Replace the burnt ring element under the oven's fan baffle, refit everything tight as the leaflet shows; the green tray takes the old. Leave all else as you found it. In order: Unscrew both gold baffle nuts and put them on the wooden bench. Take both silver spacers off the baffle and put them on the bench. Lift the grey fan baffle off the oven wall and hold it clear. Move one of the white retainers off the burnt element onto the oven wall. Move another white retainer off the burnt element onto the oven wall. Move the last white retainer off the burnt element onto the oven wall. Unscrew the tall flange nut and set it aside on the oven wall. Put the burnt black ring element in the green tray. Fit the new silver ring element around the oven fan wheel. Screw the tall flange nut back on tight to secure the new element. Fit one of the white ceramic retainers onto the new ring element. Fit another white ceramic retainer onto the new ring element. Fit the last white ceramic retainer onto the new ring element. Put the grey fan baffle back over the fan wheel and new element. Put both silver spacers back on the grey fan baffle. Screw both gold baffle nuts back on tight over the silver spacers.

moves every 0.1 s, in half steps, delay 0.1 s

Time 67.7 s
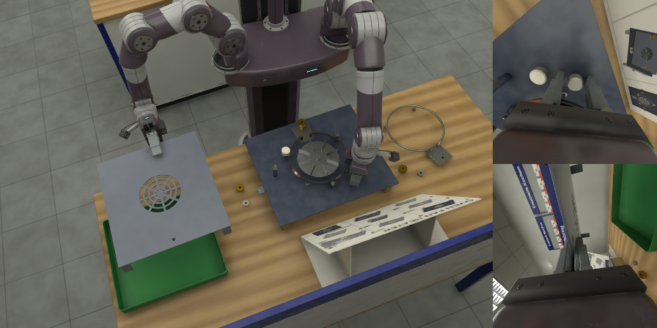C559 R416763415533494406502600494008e412700478 L566800412500600500466500406042e565694461

L501474502
L498454504
L488440508
L457448521
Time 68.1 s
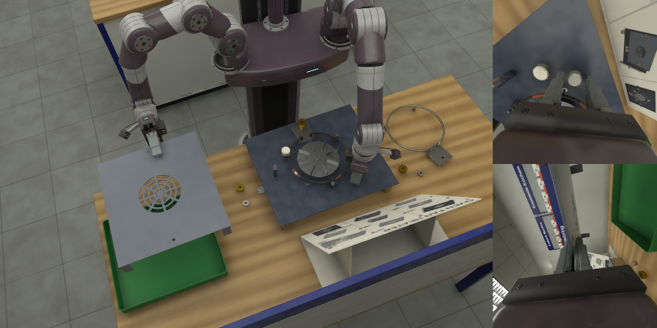C559 R416763415533494406502600494008e412700478 L566792412500600500466500406042e564688465

L426466533
L407478539
L401486542501500502500
L402490543
